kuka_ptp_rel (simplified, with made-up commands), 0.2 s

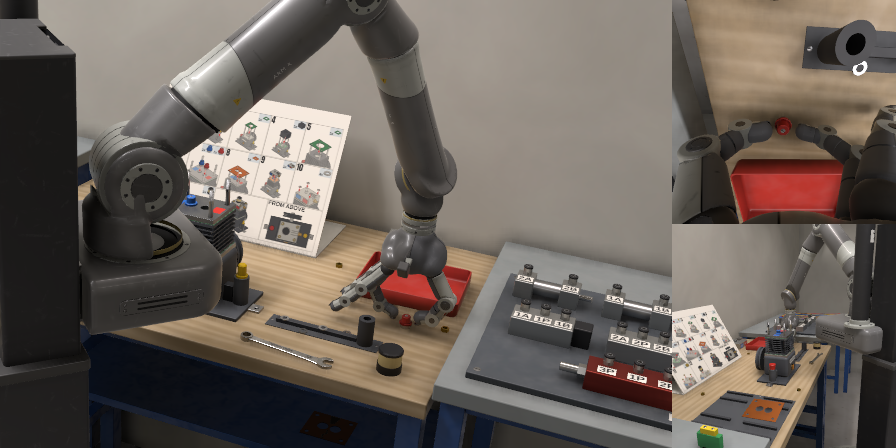R joints 8 41 13 111 -26 34 -123, 562 30 797, 0 0 -100, -66 75 0, 28, tips 0 -27 158, 30 122 159, 0 25 160, -30 122 159. Torso joints 748. Base. Camera -321 -1184 1596, 47 79 -39, 88 -48 9

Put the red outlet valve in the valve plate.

PTP_REL {A1 -0.16, A2 0.48, A3 -0.12, A4 -0.21, A5 -0.09, A6 -0.32, A7 0.28}
GRIP(28.3)
